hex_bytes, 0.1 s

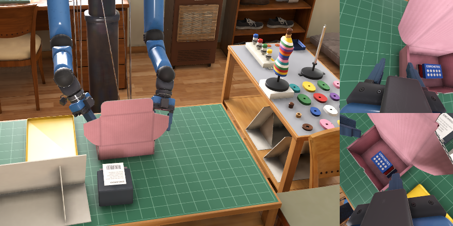R -230 1066 1430, 52 84 -18, -30 -2 -95, 0. L 29 1107 1493, -6 74 -67, -98 -17 -10, 60. Base. Camera 1190, 4 57 82, 100 -6 0

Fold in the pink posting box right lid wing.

7D588F7B979289D880FED8008008008008008005C0800800800
